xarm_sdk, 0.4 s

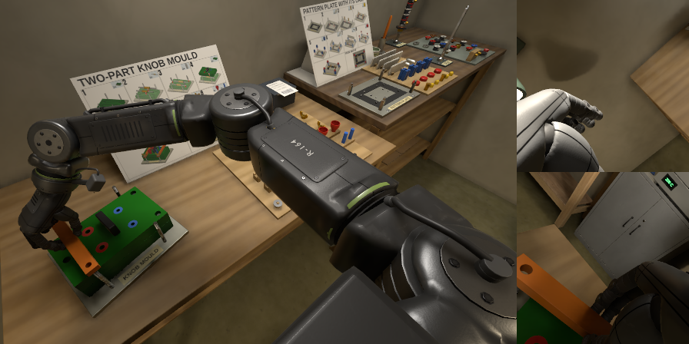R 525 95 117, 0 -1 -100, -20 98 -1, 17, tips 12 23 104, 19 52 106, 5 53 105, -8 36 47, -18 35 43. L 477 344 345, 0 0 -100, -100 0 0, 81, tips 13 10 103, 18 -89 104, 3 -90 105, -11 -90 102, -24 -88 86. Base. Head -38 46. Camera 118 -47 538, 55 -43 -72, -62 -78 0
right.set_servo_cartesian([525.1, 94.7, 116.7, -179.4, -0.2, -168.4])
right.set_gripper_position(177)
right.move_thumb(12.0, 22.9, 104.5)
right.move_index(19.3, 52.1, 105.5)
right.move_middle(4.7, 52.5, 105.4)
right.move_ring(-8.4, 35.9, 47.1)
right.move_little(-18.1, 34.7, 42.9)
left.set_servo_cartesian([476.7, 344.4, 344.6, 179.9, -0.1, -89.9])
left.set_gripper_position(850)
left.move_thumb(12.6, 10.3, 103.3)
left.move_index(17.7, -89.0, 104.3)
left.move_middle(3.4, -89.5, 105.2)
left.move_ring(-10.6, -90.1, 102.1)
left.move_little(-23.7, -87.9, 85.7)
base.move(0.0, 0.0, 0.0)
head.move(-38.3, 45.7)

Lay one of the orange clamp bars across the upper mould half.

right.set_servo_cartesian([525.3, 99.2, 111.3, -179.8, 0.2, -166.0])
right.set_gripper_position(23)
right.move_thumb(14.5, 42.1, 98.4)
right.move_index(17.9, 41.2, 101.7)
right.move_middle(4.5, 43.6, 101.6)
right.move_ring(-8.5, 36.2, 46.9)
right.move_little(-17.5, 33.9, 43.6)
left.set_servo_cartesian([476.3, 343.3, 345.0, 179.9, 0.0, -90.0])
base.move(0.0, -0.1, 0.0)
